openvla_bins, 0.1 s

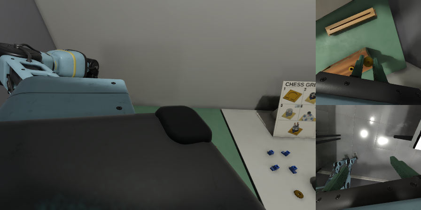R 458 441 -228, 0 77 64, 34 60 -72, 110. L -357 -12 764, -13 85 51, -79 -40 47, 24. Base. Head 70 40. Camera 624, 0 -76 -64

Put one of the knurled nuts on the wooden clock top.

128 128 128 128 128 128 255 129 128 129 128 128 128 0 128 128 128 128 128
